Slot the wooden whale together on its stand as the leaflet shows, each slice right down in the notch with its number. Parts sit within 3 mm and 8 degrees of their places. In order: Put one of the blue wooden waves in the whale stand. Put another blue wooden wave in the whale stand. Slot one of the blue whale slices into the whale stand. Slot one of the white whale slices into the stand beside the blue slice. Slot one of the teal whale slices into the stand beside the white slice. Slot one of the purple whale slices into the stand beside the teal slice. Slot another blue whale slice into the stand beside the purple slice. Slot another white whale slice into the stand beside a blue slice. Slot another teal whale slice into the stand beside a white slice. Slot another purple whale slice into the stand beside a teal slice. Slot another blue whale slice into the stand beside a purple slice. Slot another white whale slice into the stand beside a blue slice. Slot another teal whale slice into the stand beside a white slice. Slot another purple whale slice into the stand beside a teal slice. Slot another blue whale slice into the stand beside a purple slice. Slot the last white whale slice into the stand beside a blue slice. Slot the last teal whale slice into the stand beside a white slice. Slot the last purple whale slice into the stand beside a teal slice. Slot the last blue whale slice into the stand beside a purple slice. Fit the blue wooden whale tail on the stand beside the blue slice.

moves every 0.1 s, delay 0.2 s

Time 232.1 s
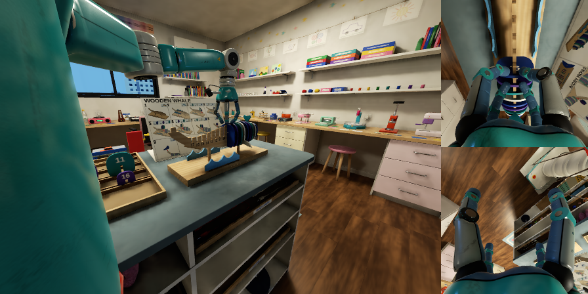C518 R587479236500600500438500578126t500427623i572500623m500572623r428500623e598430164 L502518401500600500400500507027t500519623i520500623m500479623r478500624e445474355 E552517

L443501488500525500500
L439506487500529500500r502500499
L439508487500530500500m500501500
L438508487500530500500r501500500
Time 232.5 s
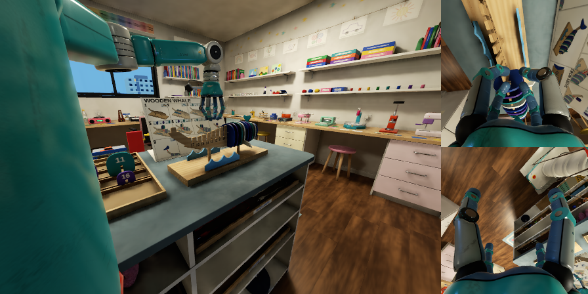C518 R587479236500600500438500578126t500427623i572500623m500572623r428500623e599430164 L482517397500600501407500537026t500519623i520500623m500480623r480500624e422469350 E552517

L438507487500530500500
L439507487500530500500
L439508487500530501500
L439508487500530501500
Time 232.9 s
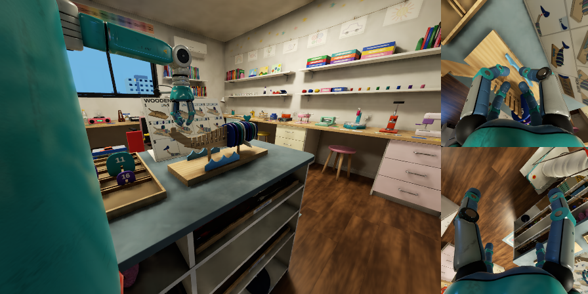C518 R587479236500600500438500578126t500427623i572500623m500572623r428500623e599430164 L455521391501600501432500573025t500519623i520500623m500481623r480500623e404455337 E552517

L439508487500530500500e486474472
L439507488500531500500
L441507488500530500500
L446507489500527500500
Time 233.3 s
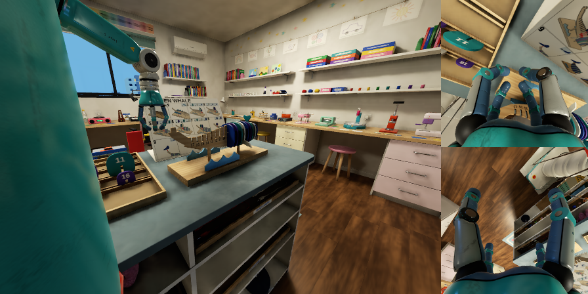C518 R587479236500600500438500578126t500427623i572500623m500572623r428500623e599430164 L429525385501600500470500595025t500519623i520500623m500481623r481500623e397443324 E552517

L454506491500523500500
L468503493500516501500
L485501496500508501500
hold
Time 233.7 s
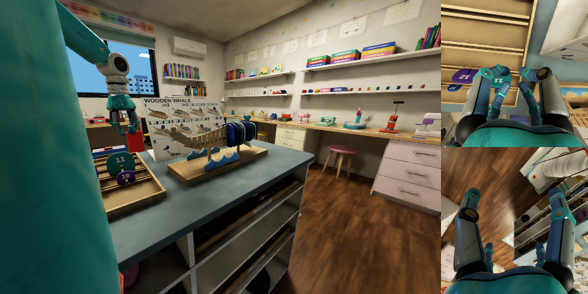C518 R587479236500600500438500578126t500427623i572500623m500572623r428500623e599430164 L407528381501600500506500600025t500519623i520500623m500481623r481500623e395439318 E552517

hold
hold
L500499500 B498500501
B490500500
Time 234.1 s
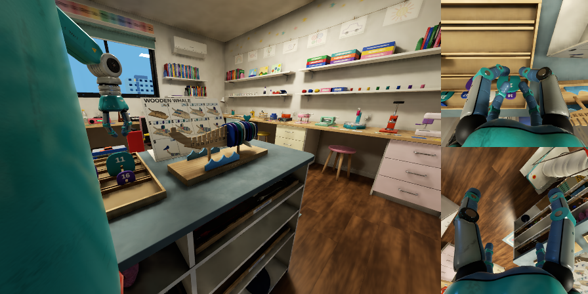C518 R587479236500600500438500578126t500427623i572500623m500572623r428500623e599430164 L405528380500600500511500599025t500519623i520500623m500481623r481500623e394439318 E552517

B477500500
B465500500
B456500500
B447500500
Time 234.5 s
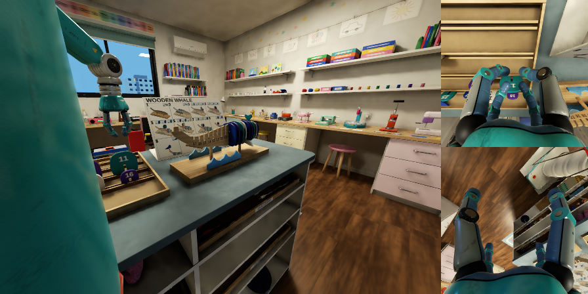C518 R587479236500600500438500578126t500427623i572500623m500572623r428500623e596430162 L405528380500600500511500599025t500519623i520500623m500481623r481500623e392439316 E552517

B440500500
B437500500
B437500500
B438500499
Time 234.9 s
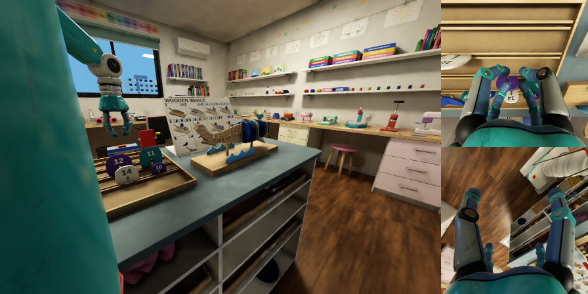C518 R587479236500600500438500578126t500427623i572500623m500572623r428500623e596430162 L405528380500600500511500599025t500519623i520500623m500481623r481500623e392439316 E552517

B443500499
B452500499
B462500499
B473500499
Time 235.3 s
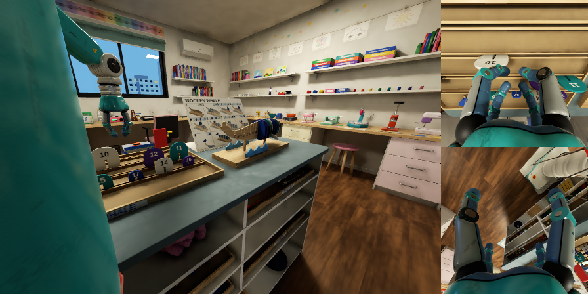C518 R587479236500600500438500578126t500427623i572500623m500572623r428500623e597430163 L405528380500600500511500599025t500519623i520500623m500481623r481500623e393439317 E552517

B486500499
hold
hold
hold
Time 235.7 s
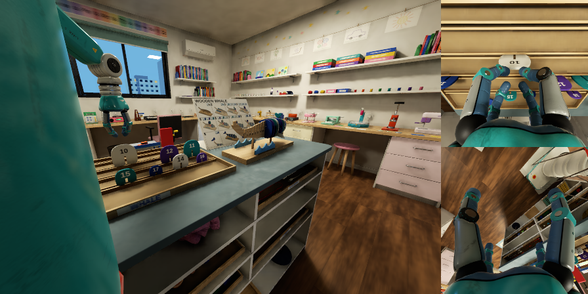C518 R587479236500600500438500578126t500427623i572500623m500572623r428500623e599430165 L406528380500600500511500599025t500519623i520500623m500481623r481500623e395439319 E552517

hold
hold
hold
B500500500
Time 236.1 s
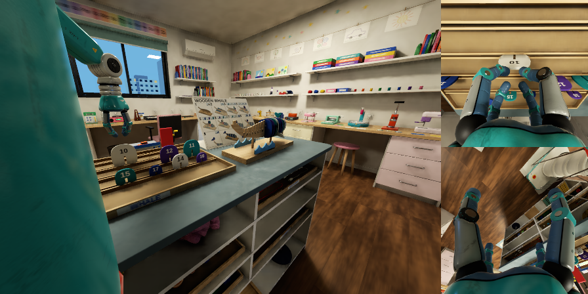C518 R587479236500600500438500578126t500427623i572500623m500572623r428500623e599430164 L405528380500600500511500599025t500519623i520500623m500481623r481500623e395439318 E552517

hold
hold
hold
hold
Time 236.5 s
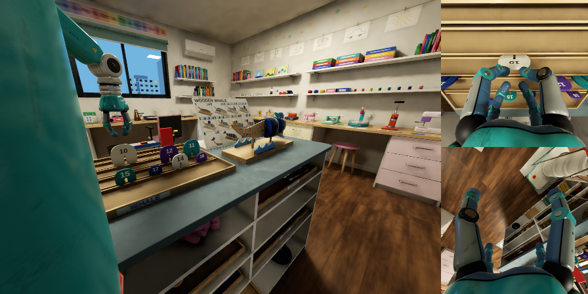C518 R587479236500600500438500578126t500427623i572500623m500572623r428500623e599430164 L405528380500600500511500599025t500519623i520500623m500481623r481500623e395439318 E552517

hold
L500506499
L501515499
L501520499
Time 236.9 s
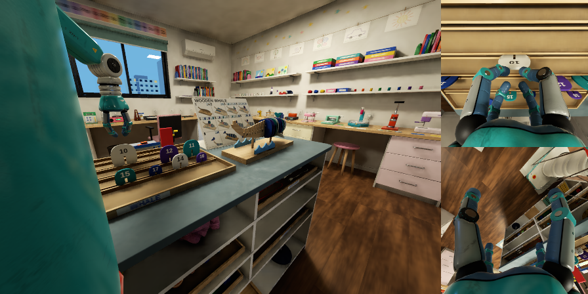C518 R587479236500600500438500578126t500427623i572500623m500572623r428500623e599430164 L405528380500600500511500599025t500519623i520500623m500481623r481500623e394439319 E552517

L500519500t500499500i499500500m500501500r501500500
L500515499t500495498i493500497m500506497r507500497
L500510499t500498500i497500500m500502500r503500500
L500506499t500496498i494500497m500506497r506500497
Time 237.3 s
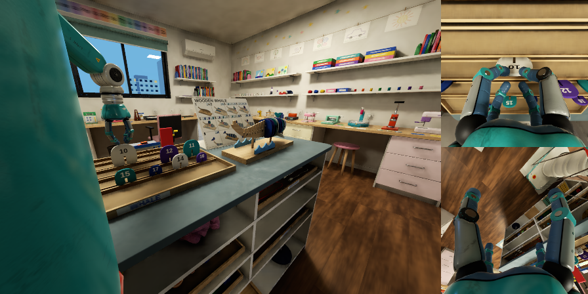C518 R587479236500600500438500578126t500427623i572500623m500572623r428500623e599430164 L406537380500600500511500599024t500519623i519500623m500481623r481500623e395442322 E552517

L499501500500499500500t500500501i501500501m500499501r499500501
hold
Lt500498501i499500502m500500502r501500502
Lt500495500i497500501m500503501r503500501
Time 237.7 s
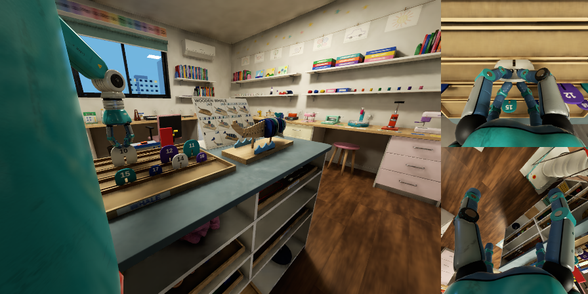C518 R587479236500600500438500578126t500427623i572500623m500572623r428500623e599430164 L406539380500600500510500600017t500516623i515500622m500485622r485500622e395443323 E552517

Lt500495500i495500500m500504500r505500500
Lt500495500i494500500m500505500r506500500
Lt500500499i494500500m500505500r502500500
Lt500498499i498500499m500502499r503500499
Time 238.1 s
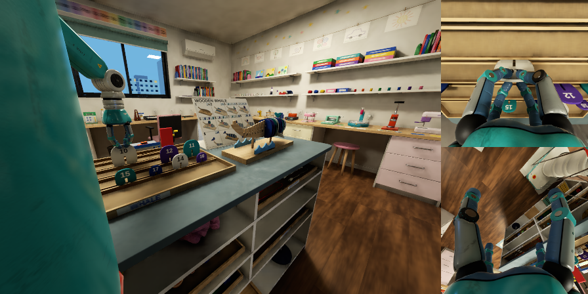C518 R587479236500600500438500578126t500427623i572500623m500572623r428500623e599430164 L406539380500600500510500600012t500512623i513500623m500487623r487500624e395443323 E552517

Lt500492496i489500494m500511494r512500493
Lt500485492i481500487m500519487r521500486
Lt500482489i475500482m500525483r526500482
Lm500523484
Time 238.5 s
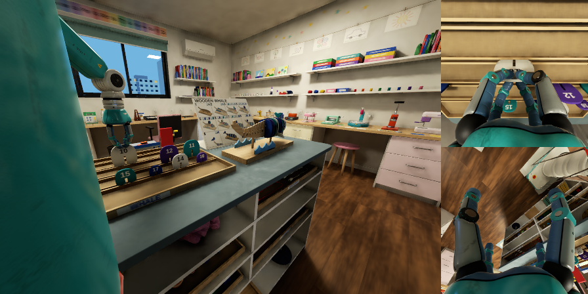C518 R587479236500600500438500578126t500427623i572500623m500572623r428500623e599430164 L406539380500600500510500600008t500510623i510500623m500489623r489500623e395443323 E552517

Li477500484
hold
hold
L500489500
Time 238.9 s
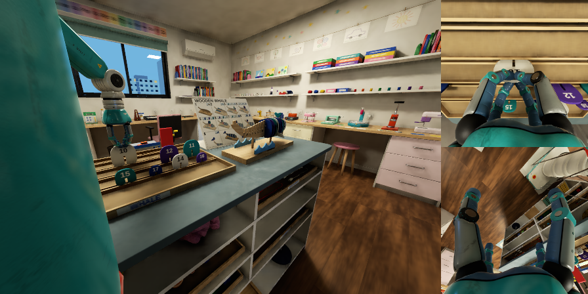C518 R587479236500600500438500578126t500427623i572500623m500572623r428500623e599430164 L406539380500600500510500600006t500509622i509500622m500490622r490500623e395443323 E552517

L502478500
L510467501
L520461504500499500500
L534461508500490500500
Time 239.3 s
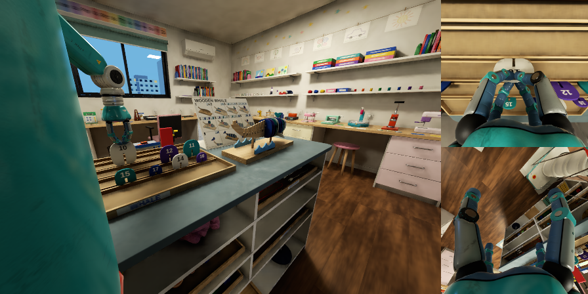C518 R587479236500600500438500578126t500427623i572500623m500572623r428500623e599430164 L407533380500600500510500600006t500509622i509500622m500490622r490500623e395440320 E552517

L545466510500479500500
L552471511500473500500
L555474512500471500500
L556477512499471499500
